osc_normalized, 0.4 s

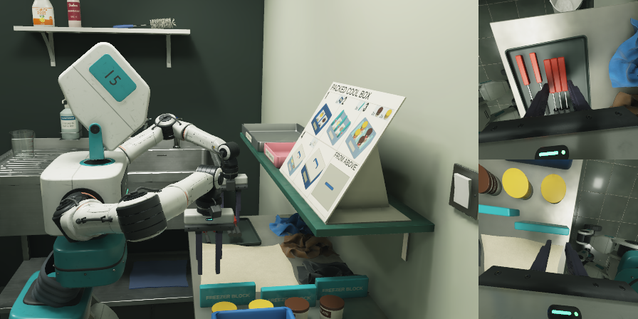R 379 -225 92, 0 0 -100, -100 4 0, 36. L 498 221 58, 2 0 -100, 100 0 2, 47. Base. Camera 280 -1344 673, 15 96 -24, 99 -15 1

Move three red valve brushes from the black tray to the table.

[0.000, 0.000, 0.000, 0.000, 0.000, 0.000, 0.44, -0.034, -0.408, 0.026, 0.003, 0.022, -0.044, 0.38, 0.000, 0.000, 0.000]
